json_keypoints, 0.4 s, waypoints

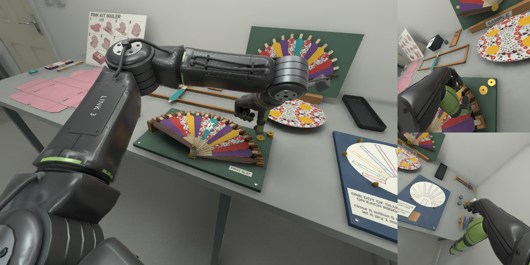R 440 -387 1162, 0 0 -100, 100 0 0, 96, tips 15 -12 123, 21 106 124, 4 106 125, -13 107 122, -28 104 102. L 527 162 921, 1 0 -100, -68 -73 -1, 17, tips 17 -24 106, 17 -68 107, 6 -43 72, -10 -41 64, -21 -39 58. Base. Head 35 40. Camera 92 47 1250, 63 45 -64, 58 -82 0
{"right": {"points": [440.6, -387.5, 1281.9, 382.3, -387.1, 1162.1, 498.3, -387.1, 1161.8], "thumb": [14.9, -12.0, 123.1], "index": [21.1, 105.6, 124.2], "middle": [3.9, 106.3, 125.3], "ring": [-12.5, 106.7, 121.6], "little": [-28.2, 104.3, 102.2]}, "left": {"points": [526.1, 162.3, 1041.2, 514.8, 149.0, 921.1, 539.8, 175.6, 921.4], "thumb": [16.7, -24.0, 106.1], "index": [17.3, -67.7, 106.8], "middle": [6.2, -43.4, 72.0], "ring": [-9.7, -40.5, 63.9], "little": [-21.2, -39.0, 57.9]}, "base": [0.0, 0.0, 0.000], "head": [0.616, 0.693]}

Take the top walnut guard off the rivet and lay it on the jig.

{"right": {"points": [440.5, -386.0, 1282.3, 382.3, -385.9, 1162.4, 498.3, -385.9, 1162.2]}, "left": {"points": [448.6, 256.6, 1042.3, 434.5, 249.8, 922.0, 468.8, 262.0, 922.8], "thumb": [16.8, -25.0, 105.7], "index": [16.4, -69.4, 107.4], "middle": [6.2, -43.6, 74.7], "ring": [-9.7, -40.7, 65.7], "little": [-21.2, -38.9, 59.8]}, "base": [0.0, 0.1, 0.000]}
